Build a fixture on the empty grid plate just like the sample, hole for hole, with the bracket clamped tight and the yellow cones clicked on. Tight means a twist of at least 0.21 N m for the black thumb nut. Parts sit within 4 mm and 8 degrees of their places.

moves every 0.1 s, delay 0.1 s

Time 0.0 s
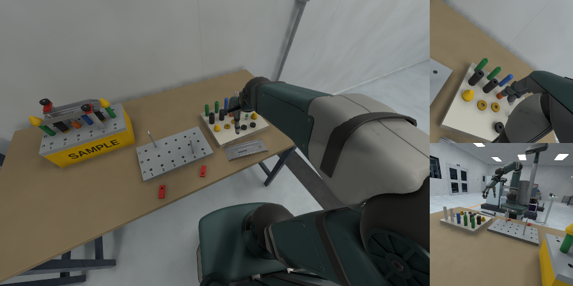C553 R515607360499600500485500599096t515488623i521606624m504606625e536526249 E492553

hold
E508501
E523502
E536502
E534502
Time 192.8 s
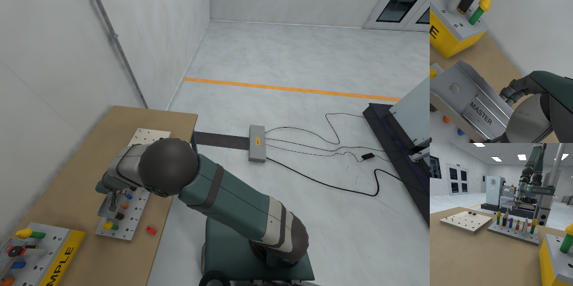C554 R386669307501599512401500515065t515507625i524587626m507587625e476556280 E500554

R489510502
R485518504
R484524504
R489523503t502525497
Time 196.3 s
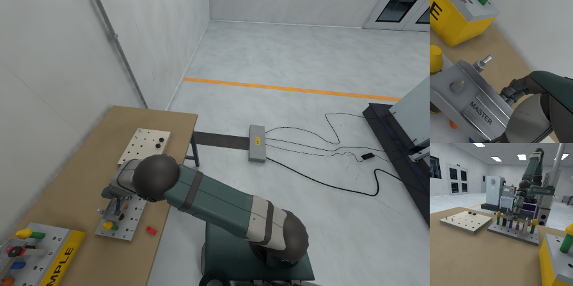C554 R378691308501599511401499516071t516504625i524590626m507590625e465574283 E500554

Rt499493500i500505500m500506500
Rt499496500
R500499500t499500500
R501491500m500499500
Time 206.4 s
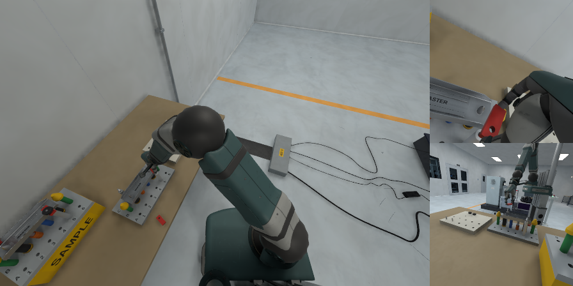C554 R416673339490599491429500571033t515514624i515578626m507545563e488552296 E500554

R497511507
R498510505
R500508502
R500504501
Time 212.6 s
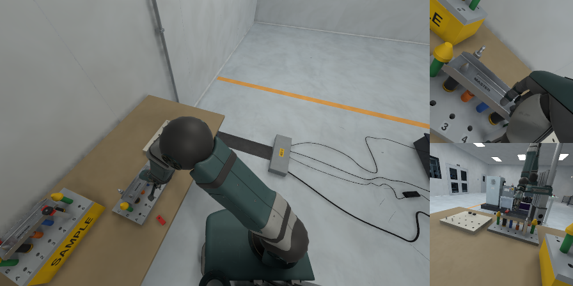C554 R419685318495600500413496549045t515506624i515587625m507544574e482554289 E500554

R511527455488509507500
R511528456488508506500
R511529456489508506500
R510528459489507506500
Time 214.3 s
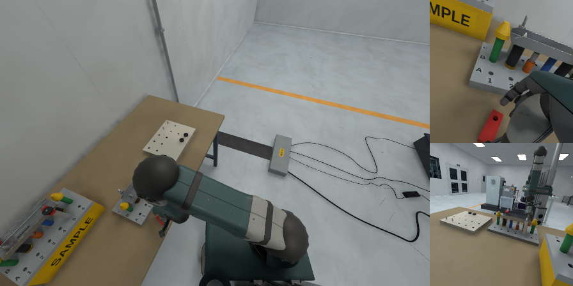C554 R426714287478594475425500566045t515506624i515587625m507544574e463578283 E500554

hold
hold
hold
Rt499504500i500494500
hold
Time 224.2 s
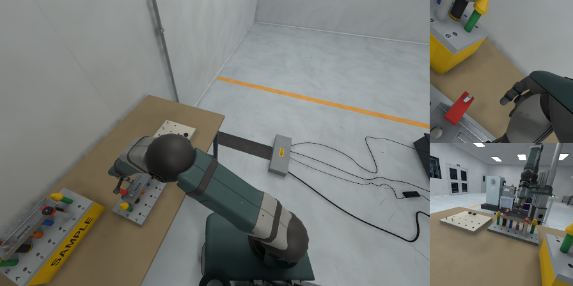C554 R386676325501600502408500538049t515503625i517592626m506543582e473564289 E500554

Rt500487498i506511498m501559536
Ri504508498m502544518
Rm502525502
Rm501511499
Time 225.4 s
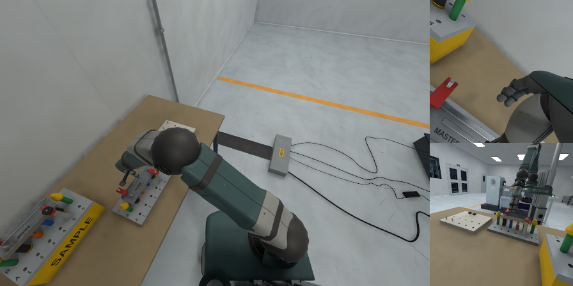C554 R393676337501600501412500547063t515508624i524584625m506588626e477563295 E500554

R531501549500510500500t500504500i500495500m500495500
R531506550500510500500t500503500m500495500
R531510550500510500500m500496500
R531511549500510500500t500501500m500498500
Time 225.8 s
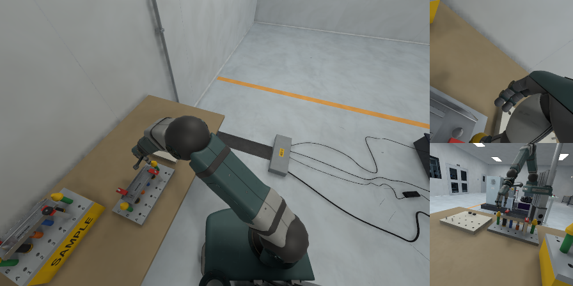C554 R406677358501600501420500560048t515515624i524577625m506579626e482565305 E500554

R530512549500510500500t500505499i500496499m500497499
R531512549500510501500t500502500i500499500m500498500
R531513549500510501500t500501500i500501500m500499500
R530513549500509500500t500499500m500501500
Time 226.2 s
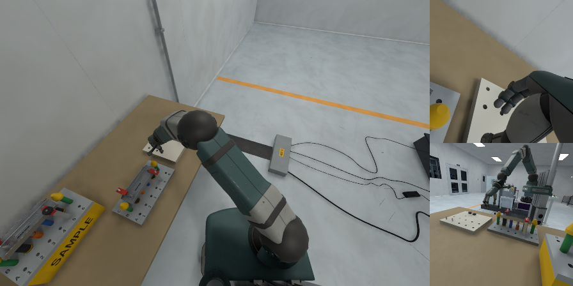C554 R418682378501600500430500571042t515519624i524575625m506576625e487571315 E500554

R530514548500509500500t500499500m500501500
R531514548501509500500
R531514548501509501500
R530515548500509500500
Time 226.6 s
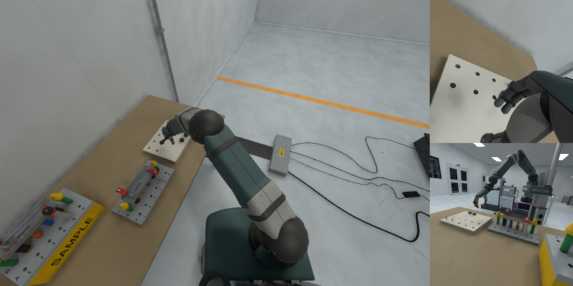C554 R430688398501600500440500580044t515518624i524576625m506576625e492580324 E500554

R530516546500508500500
R529516544501507500500
R523515536501506501500
R516514524501504501500
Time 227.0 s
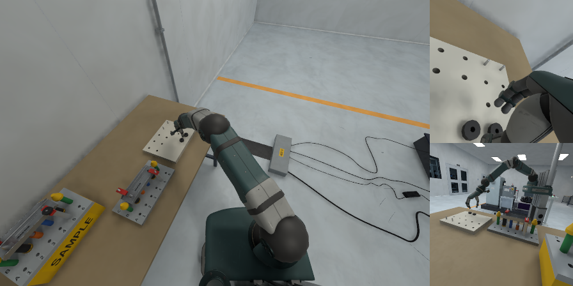C554 R442695417500600500449501586044t515518624i524576625m506576625e497594332 E500554

R509512513501502500500
R505508507
R502504502
hold
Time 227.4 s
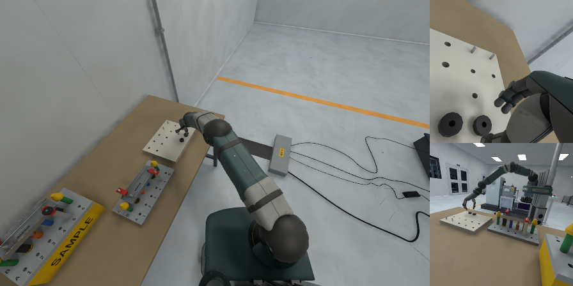C554 R445699422500600500452500588044t515518624i524576625m506576625e498599334 E500554

R500501500
hold
hold
R499508499
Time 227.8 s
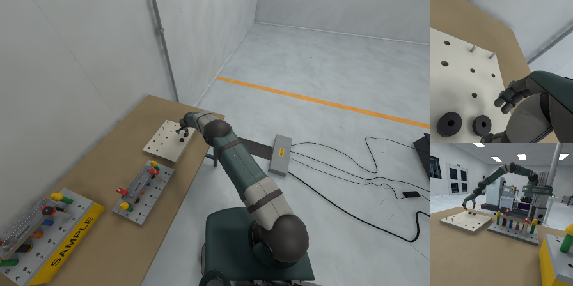C554 R445700422500600500452500588044t515518624i524576625m506576625e498599334 E500554

R498517499
R498521500
R499519501
R500512500
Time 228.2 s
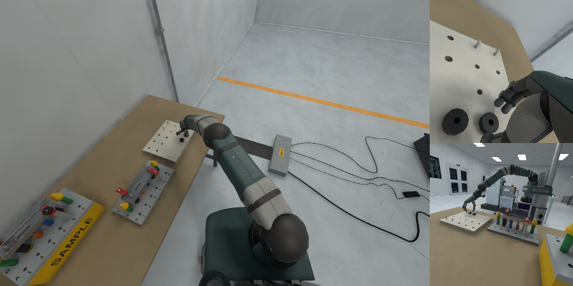C554 R445706422500600500452500588044t515518624i524576625m506576625e498607334 E500554

hold
hold
hold
Rt500505500i500495500m500495500
hold
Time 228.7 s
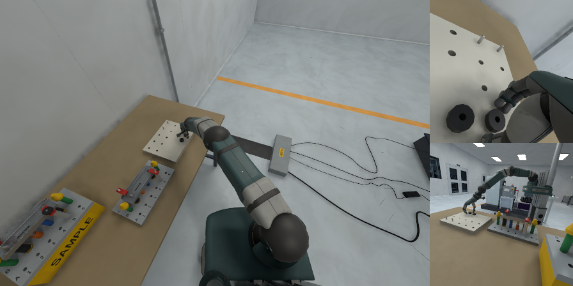C554 R445709422500600500452500588044t515518624i524576625m506576625e498607334 E500554

Rm500495500
Rt500503500i500496500m500495500
Rt500503500i500496500m500495500
Rt500503500i500496500m500495500
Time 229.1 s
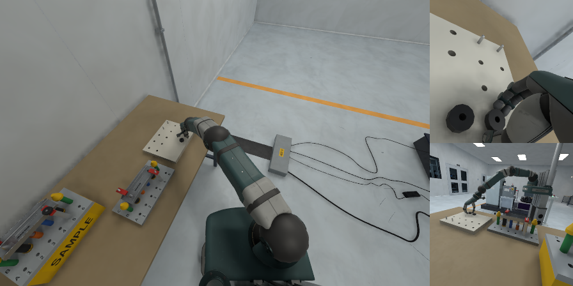C554 R445709422500600500452500588032t515523624i524570625m506569625e498607334 E500554

Rt500504500i500496500m500495500
Rt500499500i500496500m500499500
Ri500496500m500501500
Rt500506499i500499500m500497499
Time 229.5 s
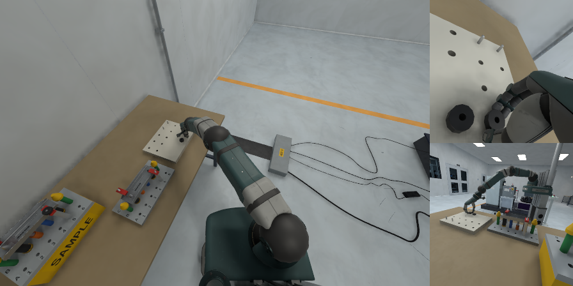C554 R445709422500600500452500588028t515523624i524566625m506566626e498607334 E500554

Rt501513497i499498499m500494498
Rt501511498m500495498
R500499500t501510498i499496499m500495498
R500492499500500500500m500494498
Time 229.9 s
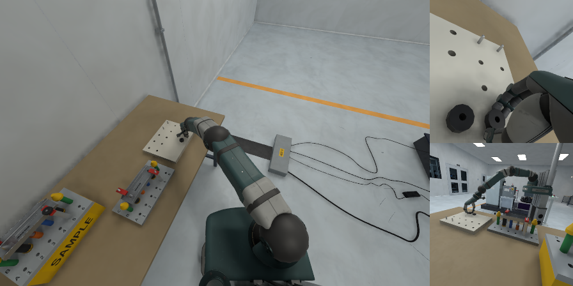C554 R445709422500600500452500588025t516526624i524566625m506566625e498607334 E500554

R499484495t501510498
R495479486500498500500t501511498i499495499
R492479476500497500500
R488479466500496500500t501512497
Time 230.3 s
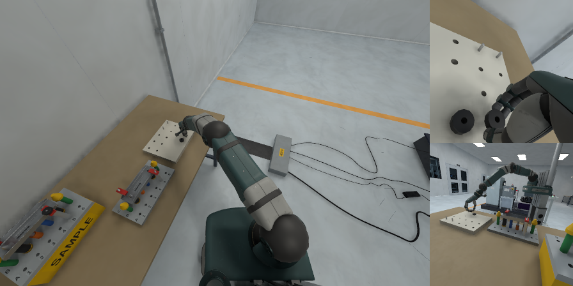C554 R443701417500600501450499586025t516526624i523566625m506566625e496596332 E500554

R485479458499495500500t501513497i499494498m500493498
R483479453499494499500t501514496i499493498m499492497
R483480451499493499500
R483482450500493500500
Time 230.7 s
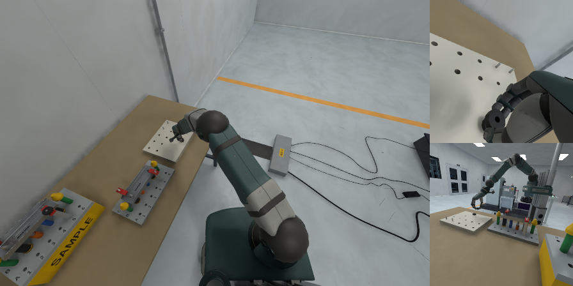C554 R436692398500600500442500582025t516526624i523566625m506565625e493579324 E500554

R482482450500492500500
R481482449499492499500
R481482449499492499500
R481483449499492500500
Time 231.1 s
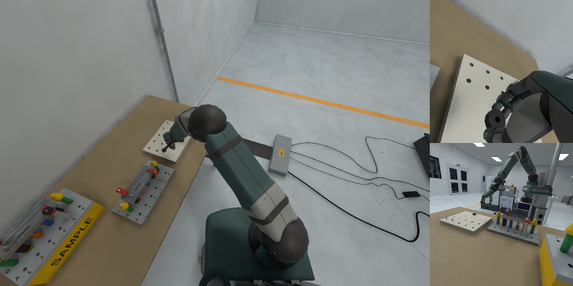C554 R429685377500600501433499574024t516526624i523566625m506565625e490566314 E500554

R481484449499492500500
R481485449499491500500
R481486449499491500500
R482487450499491500500
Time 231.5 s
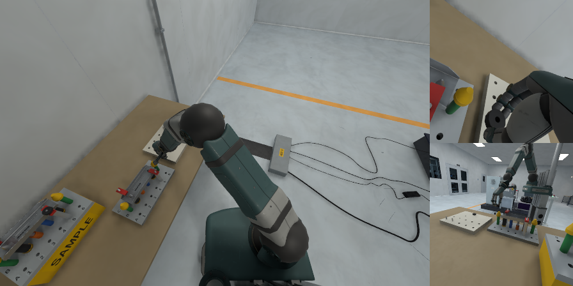C554 R422678356500600501424499565024t516526624i523566625m506565625e488557303 E500554

R483490454499491500500
R487497465500493500500
R491504478499496500500
R495506489499498500500
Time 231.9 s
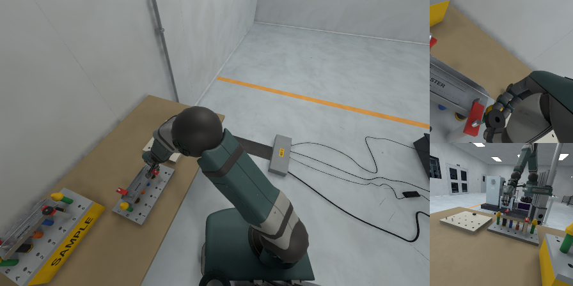C554 R417676341500600500418500558024t516526624i523566625m506565625e486554297 E500554

R498505495
Rt500514496
R500501499
hold
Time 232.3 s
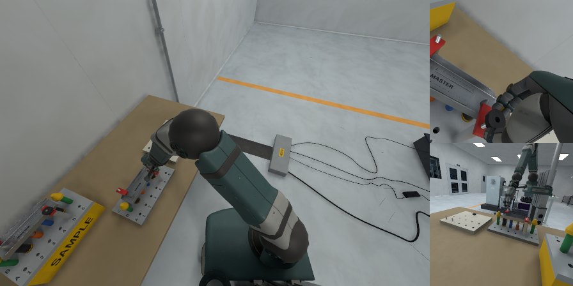C554 R416678340500600500418500557024t515526624i523566625m506565625e486554296 E500554

hold
hold
R500500500
R501502499500500501500
R501503499
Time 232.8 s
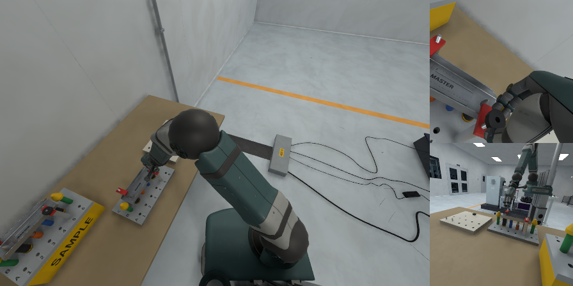C554 R416678340499600500418499557024t515526624i523566625m506565625e485555296 E500554

R501503500
R500503500
R500503500
R500504500
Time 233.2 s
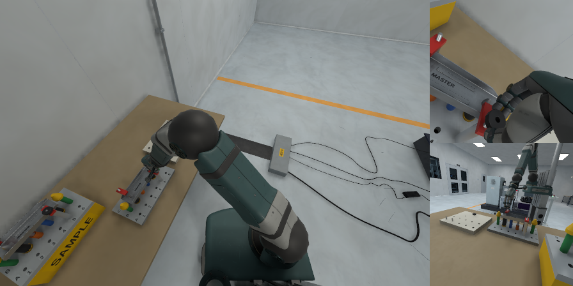C554 R416680340499600500418499557024t515526624i523566625m506565625e485555297 E500554

R500505500
R500506500
R500505500
R501505500
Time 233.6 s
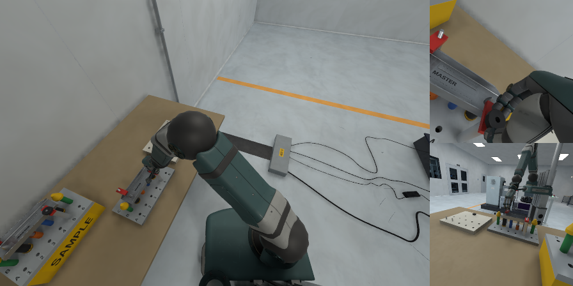C554 R416682340499600500418499557024t515526624i523566625m506565625e484557297 E500554

R501504500
hold
R500501500500500500500
hold
Rt501512497i500494498m501494498
Rt500505499i500498499m500497499
Rt500499500i500501500m500501500
Rt500497500i499503500m499503500
Rt500496500i499505500m500505500
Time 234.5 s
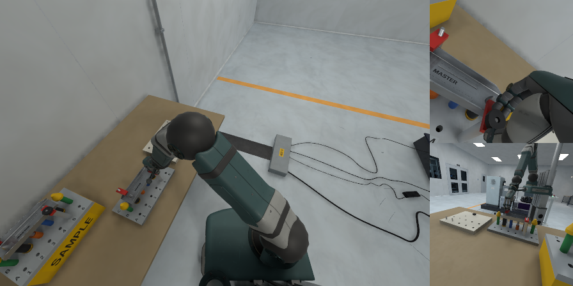C554 R416683340499600500418499557027t515524624i524567625m506566625e483557298 E500554

Rt500494500i500508500m500508500
Rt500496500i500506500
Rm501504500
hold
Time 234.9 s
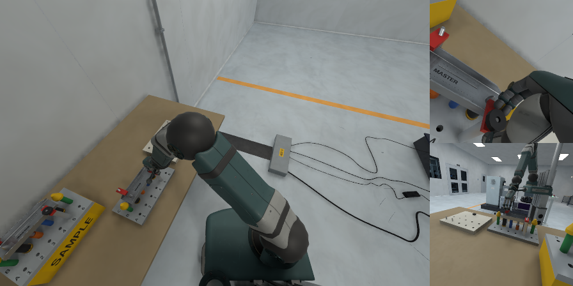C554 R416683340499600500418499557040t515519624i523574625m506574625e483558298 E500554

R495499494500498500500i501500500
R489498485500496499500
R490498480500495499500
R496498481
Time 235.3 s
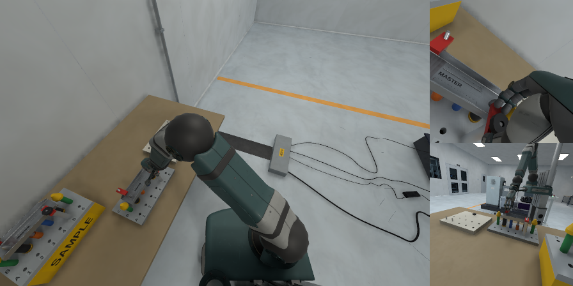C554 R414683336500600500416500554041t515519624i524575625m507575625e482557295 E500554

R506499490
R516500502500502500500
R521500517500505500500
R523500528500507500500
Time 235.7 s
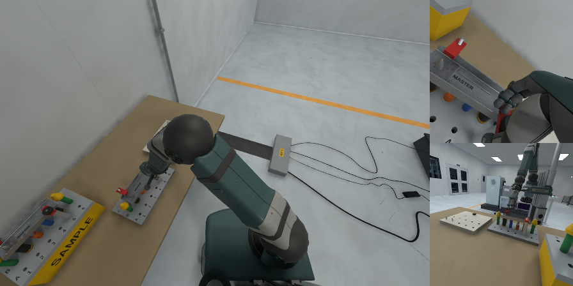C554 R417682334500600500416499554043t515519624i524575625m508578626e484555296 E500554

R521501532499508499500m498492499
R514501529499506499500i498495500m499492499
R496500523i498492500m500498500
R479500516500500500500i499498500
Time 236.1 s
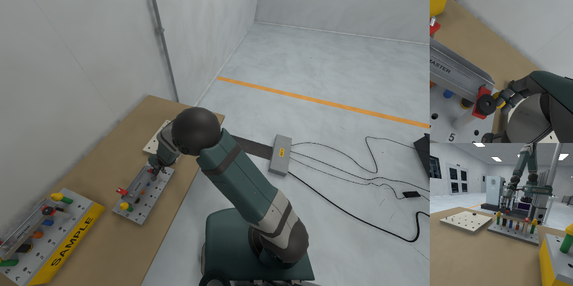C554 R422682345500600500421500562041t515519624i524575625m506573625e486557300 E500554

R475500500500497500500m500501500
R481500481500495500500i500501500
R482499472501493501500
R479499471501493501500t506502501
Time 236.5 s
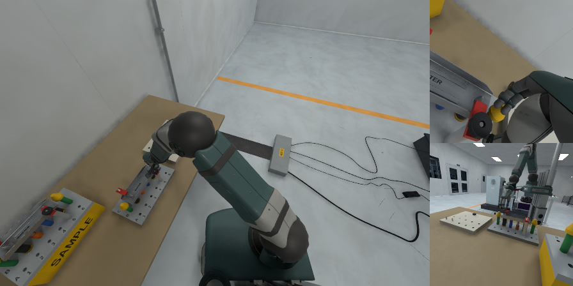C554 R414683342501600500418501557044t508515624i523574625m506574625e482559298 E500554

R488500473500495500500t509508501
R507501476t507509500
R521500487t501503500
R524499500500503501500t499500500
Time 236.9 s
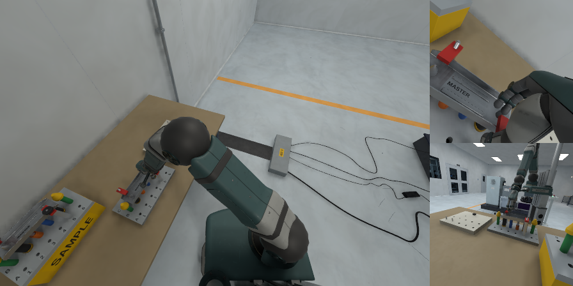C554 R413683332500600500415500552039t517520625i523574625m506574625e483556294 E500554

R522500516500506500500t498499500
R522501528500507500500
R521501532499507499500m498493499
R515501530499506499500m499492499
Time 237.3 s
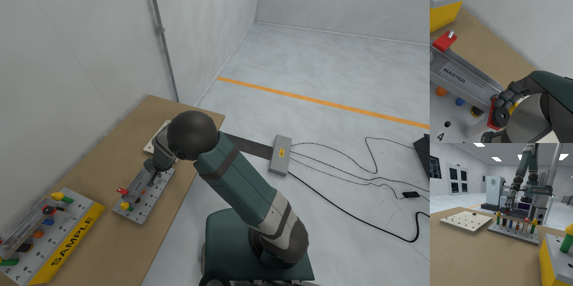C554 R421682340499600501419499559044t515520625i525581626m507577626e487555299 E500554

R497500524i499493500m500498500
R479500516500500500500i500498500
R475500499500497500500m500501500
R480500481500494500500
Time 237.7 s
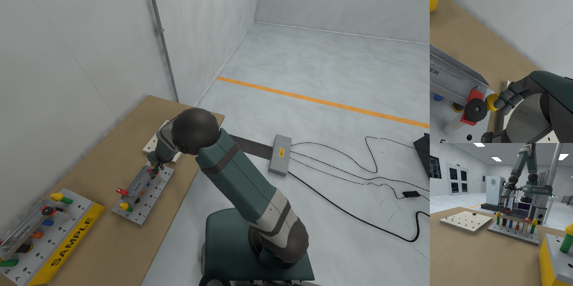C554 R417683347500600500421500561039t515520625i524574626m506573625e484559301 E500554

R482499472501493500500
R479499471500494501500
R488500473500496501500t510507500
R507501476500497500500t507509500
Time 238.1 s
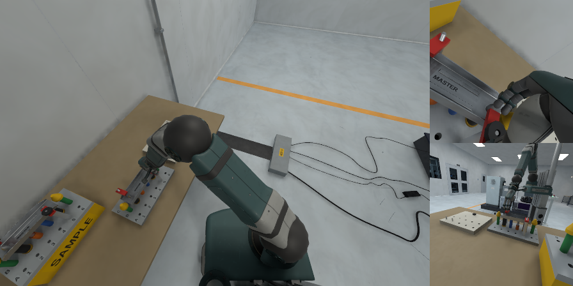C554 R409682337500600500416500554043t513516625i524574625m506574625e481559296 E500554

R521500487500500500500t501502500
R524499501500503500500
R522500516500505500500t498499500
R522501528500507500500
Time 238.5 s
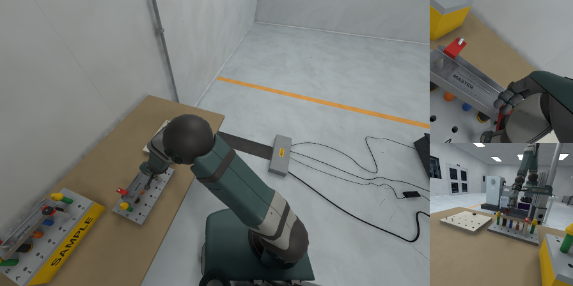C554 R417682334500600500416500554041t516520625i524574625m507579626e484555296 E500554

R522501532499508500500m498493499
R515501529499506499500m499492499
R497500523i498493500m500498500
R479500517500500500500i499498500
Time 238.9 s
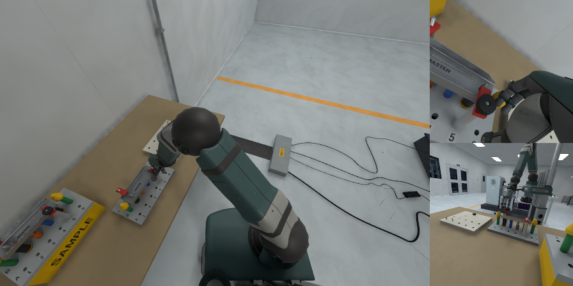C554 R422683345500600500421500562040t516519625i524575626m506573625e485557301 E500554

R475500500500497500500m500501500
R480500481500494500500i500501500m500501500
R481499472501493501500
R478499470500493501500
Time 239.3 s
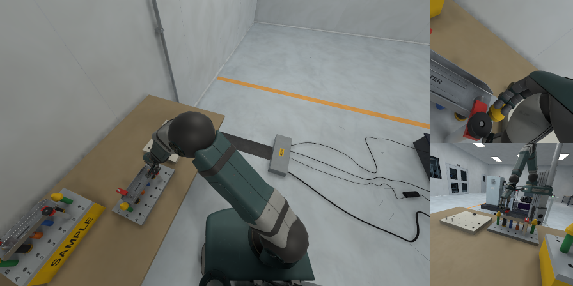C554 R414683342501600500418501557044t508515624i523574626m506574626e482559298 E500554

R489500473500495501500t509508500
R508501476t506509500
R521500487t501502500
R523499501500503500500t499500500
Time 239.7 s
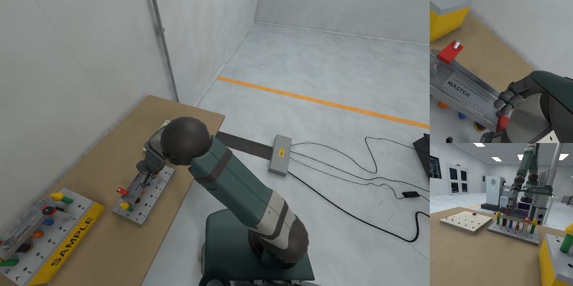C554 R413683332500600500415500552039t517520625i523574626m506574626e482557294 E500554

R522500516499506500500
R522501528499507499500
R521501532500507499500
R515501530500506499500m499492498
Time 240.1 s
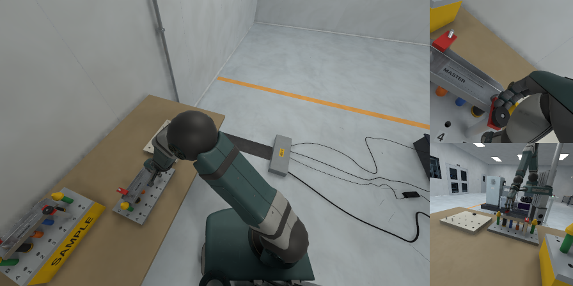C554 R421682340500600500419500559044t516520625i525581626m507577626e486556299 E500554

R497500523500503500500i499493499m500498499
R479500516500500500500i500498500
R475500499500497500500
R480500481500495500500m500501501
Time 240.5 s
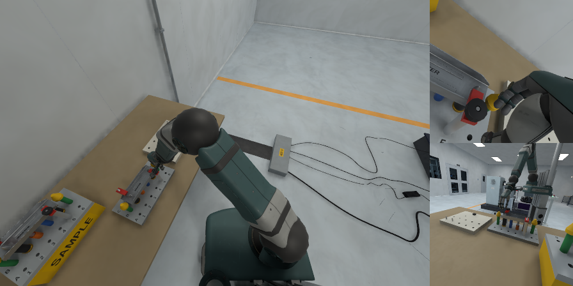C554 R417683347500600500421500561039t515520625i524574626m506573625e484559301 E500554

R482499473500494500500
R478499472500493500500
R480500481t510507500
R490500492t507510500
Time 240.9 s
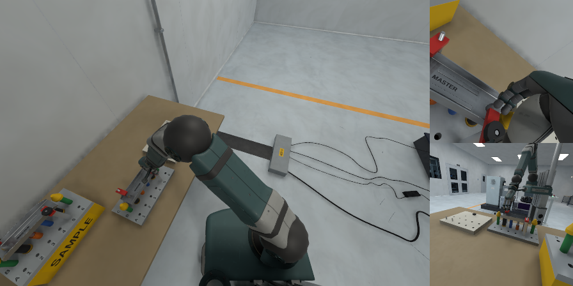C554 R409682337500600500415500553044t513515625i524574626m506574626e480560297 E500554

Rt502503500
Rt499500500
R500500499
hold
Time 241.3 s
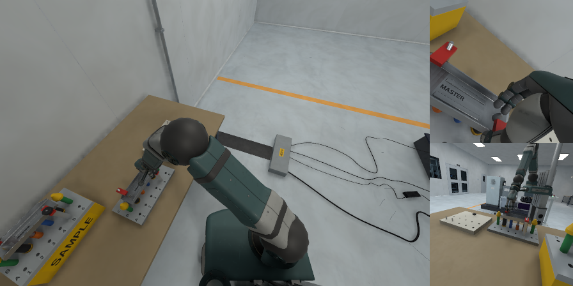C554 R408683336500600500415500553039t516520625i524574626m506574626e480560296 E500554

hold
R500500500
R500501500
hold
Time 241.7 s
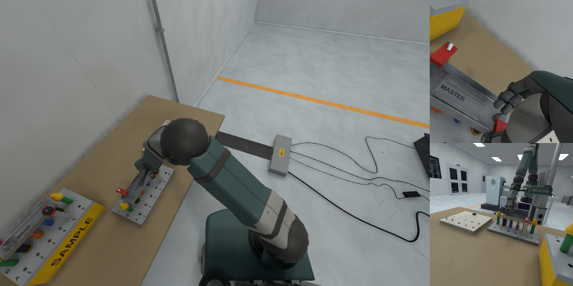C554 R408683336500600499415500553040t516520624i524574626m506574626e480560296 E500554

hold
hold
R510500490501499500500
R519500482
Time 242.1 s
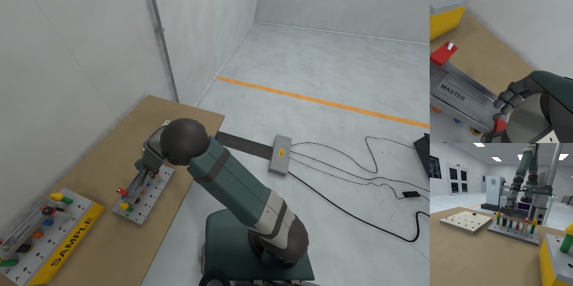C554 R410683335500600500415500553040t516520624i524574626m506574626e481559295 E500554

R523500489500501500500
R522500504500503500500
R522500520500506500500
R523500530500507499500m499498499
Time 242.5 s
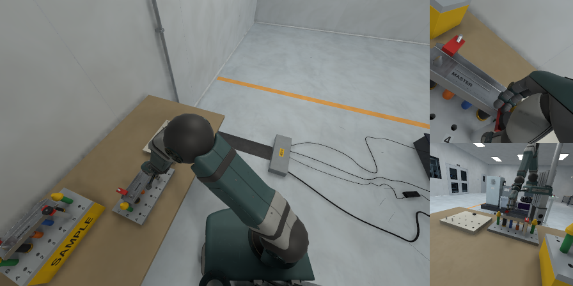C554 R418683335499600500417499556043t516520624i524574626m508582627e484556296 E500554

R520501532499507499500m498492498
R511501528499505500500i498494499m499494498
R492500522500502500500i499494499m500499500
R477500514500499500500i500499499
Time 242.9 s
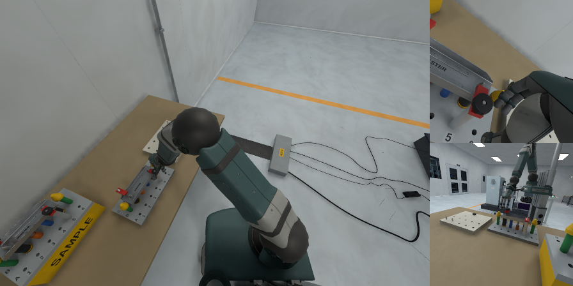C554 R421683346500600500421500562039t516519624i524574625m506574625e485558301 E500554

R476500496500496500500
R481499479500494500500i500501500
R482499471500494500500
R479499470500494501500
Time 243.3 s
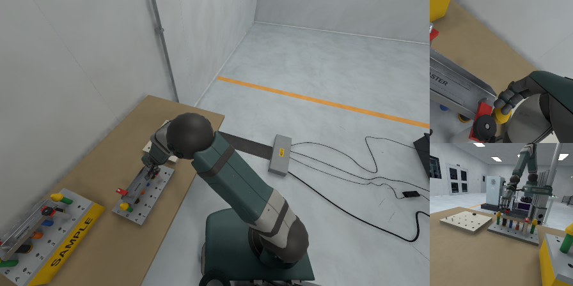C554 R412683340501600500417501556048t508512624i524574625m506574625e481560298 E500554

R491500473500496501500t510509500
R511501477500498500500
R523499490500500500500t501502500
R523499504500503500500t498500500
